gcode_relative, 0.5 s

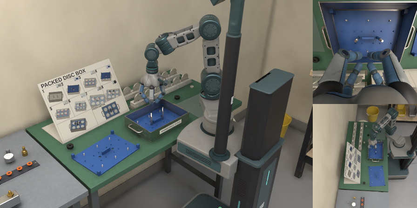R 413 65 116, 0 1 -100, 77 64 1, 26, tips 0 -23 158, 23 0 157, 0 23 157, -22 0 157. Base. Camera -650 1221 1022, 57 -64 -51, -74 -67 0

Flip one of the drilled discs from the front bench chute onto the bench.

G91 G1 X103.7 Y-36.6 Z-9.1 A-0.2 B0.1 C0.0 S26.4
